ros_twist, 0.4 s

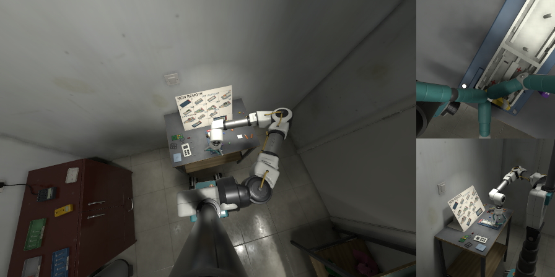R 342 -103 14, 0 0 -100, 11 -99 0, 2, tips 0 -5 166, 9 3 167, -8 3 168. Base. Camera 47 -14 1074, 36 -5 -93, -14 -99 0

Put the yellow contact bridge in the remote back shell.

twist: {linear: {x: 0.002, y: 0.005, z: -0.018}, angular: {x: 0.02, y: 0.00, z: 0.00}}
gripper: {position: 0.000}
thumb: {thumb_x: 0.000, thumb_y: 0.000, thumb_z: 0.000}
index: {index_x: 0.000, index_y: 0.000, index_z: 0.000}
middle: {middle_x: 0.000, middle_y: 0.000, middle_z: 0.000}
cmd_vel: {linear: {x: 0.000, y: 0.000}, angular: {z: 0.000}}
